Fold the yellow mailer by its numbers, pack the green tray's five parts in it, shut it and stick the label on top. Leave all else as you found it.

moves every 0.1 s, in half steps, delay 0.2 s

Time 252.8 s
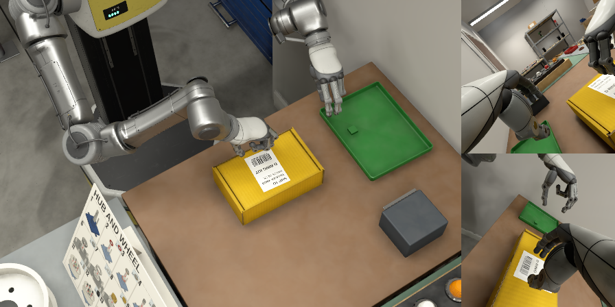C558 R494879484502600500595498530053t513517634i525586635m507586635r489544571e391869485 L546871512513591460473542587058t513486635i526412636m507411636r489457571e531890624

R412466439502536493500
R418468445502532496500e435508494
R447478465500520497500
R478492488 L499498501
hold
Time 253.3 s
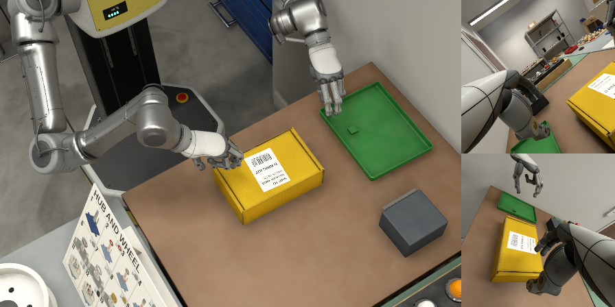C558 R474871469509600500600491500058t513514634i525588635m507589635r489544572e373872482 L546871512513591460473542587058t513486635i526412636m507411636r489457571e531890624

hold
hold
hold
L496498501
L496498501
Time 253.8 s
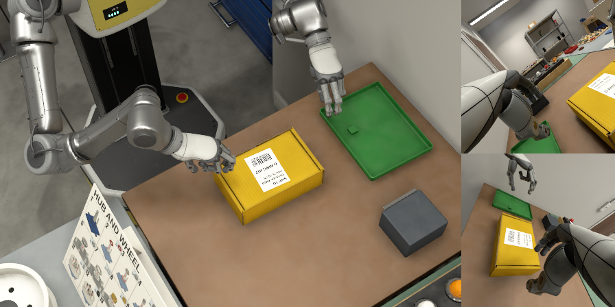C558 R473871468509600500600491499059t513514634i525588635m507589635r489544572e373872482 L546871512513591460473542587058t513486635i526412636m507411636r489457571e531890624

hold
hold
hold
hold
hold
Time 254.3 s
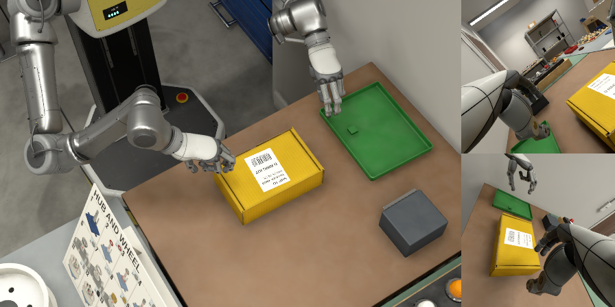C558 R473871468509600500600491499059t513514634i525588635m507589635r489544572e373872482 L546871512513591460473542587058t513486635i526412636m507411636r489457571e531890624

hold
hold
hold
hold
hold
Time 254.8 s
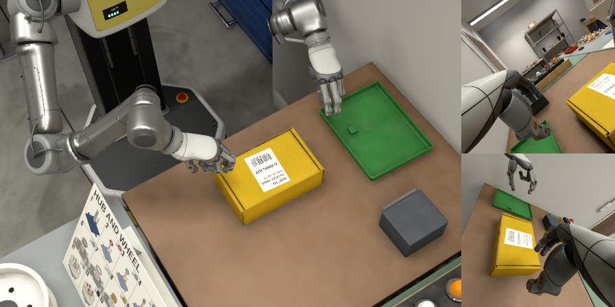C558 R473871468509600500600491499059t513514634i525588635m507589635r489544572e373872482 L546871512513591460473542587058t513486635i526412636m507411636r489457571e531890624

done
